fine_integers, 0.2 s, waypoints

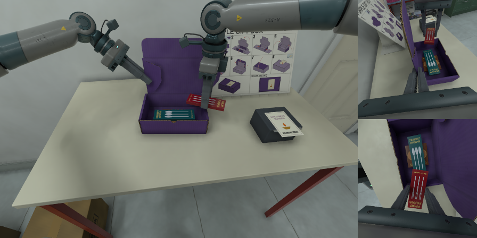R 601 -4 120, 0 -1 -100, 99 -15 0, 49. L 662 227 142, 10 -70 -70, -99 -14 0, 5. Base. Head 10 45. Camera 136 15 477, 70 12 -71, 17 -99 0
60120,-426,11998,23788,20474,-132,4923,66229,22717,14213,18922,-16521,7932,542,0,0,0,1709,7790

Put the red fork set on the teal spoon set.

59790,7243,11916,21589,22815,54,3923,66226,22767,14185,18921,-16535,7926,404,-8,0,1,1726,7799
